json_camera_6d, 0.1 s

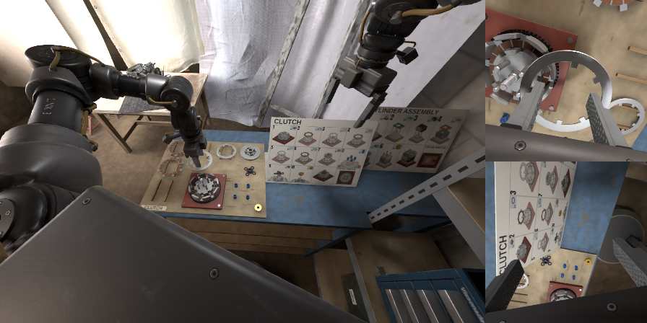R 280 -143 453, 0 62 79, 36 74 -58, 110. L -181 -11 679, 0 61 79, 2 -79 61, 52. Base. Head 24 52. Camera 671, 0 -62 -79
{"right": {"position": [0.280, -0.143, 0.453], "rotation": [0.935, -0.279, 0.220, 0.355, 0.737, -0.576], "gripper": 0.110}, "left": {"position": [-0.181, -0.011, 0.679], "rotation": [-1.000, -0.019, 0.015, 0.024, -0.792, 0.610], "gripper": 0.052}, "base": [0.000, 0.000, 0.000], "head": [0.418, 0.907]}

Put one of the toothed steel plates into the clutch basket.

{"right": {"position": [0.280, -0.143, 0.453], "rotation": [0.935, -0.279, 0.219, 0.355, 0.737, -0.575], "gripper": 0.110}, "left": {"position": [-0.171, 0.033, 0.647], "rotation": [-0.999, -0.041, 0.033, 0.053, -0.786, 0.616], "gripper": 0.055}, "base": [0.000, 0.000, 0.000], "head": [0.418, 0.907]}
